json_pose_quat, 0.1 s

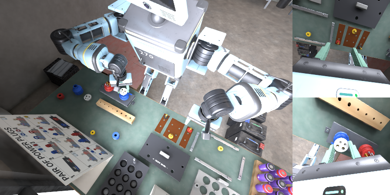R 344 -66 88, -1 0 -100, 62 -78 -1, 44. L 377 360 174, -1 -1 -100, 1 -100 1, 68. Base. Camera 686 270 754, -47 -25 -85, -51 86 3
{"right": {"position": [0.344, -0.066, 0.088], "rotation": [0.003, -0.944, -0.331, 0.002], "gripper": 0.044}, "left": {"position": [0.377, 0.360, 0.174], "rotation": [0.006, 1.000, 0.003, -0.003], "gripper": 0.068}, "base": [0.000, 0.000, 0.000]}

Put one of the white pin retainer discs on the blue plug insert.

{"right": {"position": [0.344, -0.066, 0.084], "gripper": 0.034}}
